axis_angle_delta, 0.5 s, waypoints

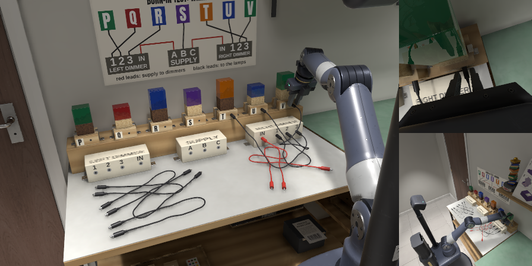R 737 -219 135, 42 -1 -91, -1 -100 1, 24. Base. Camera -345 546 621, 86 -28 -43, -33 -94 -5

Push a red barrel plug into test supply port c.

position: -3.0 0.7 2.2; rotation: 0.00 0.02 -1.00 8.0
base: 0.0 0.0 0.0
